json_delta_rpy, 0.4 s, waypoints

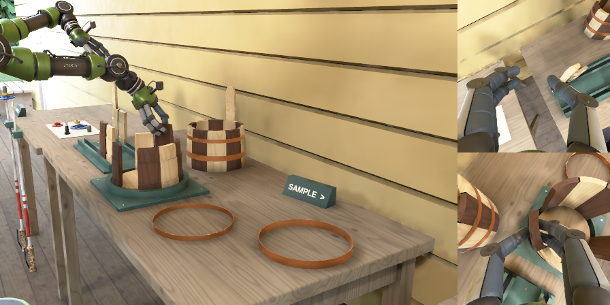R 520 -380 156, 11 -60 -79, -94 -31 10, 6, tips 0 -12 144, 12 11 146, -12 10 146. L 671 183 331, 61 -37 -70, -67 -71 -21, 43, tips 0 31 146, 12 -30 147, -12 -30 147. Base. Camera -347 -1507 481, 69 67 -27, 70 -72 0

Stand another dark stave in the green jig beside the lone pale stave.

{"right": {"position": {"x": -8.2, "y": -3.4, "z": -4.6}, "grip": 0.00, "thumb": {"thumb_x": 0.0, "thumb_y": 27.1, "thumb_z": -15.0}, "index": {"index_x": 0.0, "index_y": -25.8, "index_z": -13.9}, "middle": {"middle_x": 0.0, "middle_y": -25.9, "middle_z": -14.0}}, "left": {"position": {"x": 0.3, "y": 0.1, "z": -0.2}, "grip": 0.35, "thumb": {"thumb_x": 0.0, "thumb_y": 0.0, "thumb_z": 0.2}, "index": {"index_x": 0.0, "index_y": -0.4, "index_z": 0.1}, "middle": {"middle_x": 0.0, "middle_y": -0.4, "middle_z": 0.1}}, "base": {"forward": 0.0, "left": 0.2, "turn_left": 0.0}}
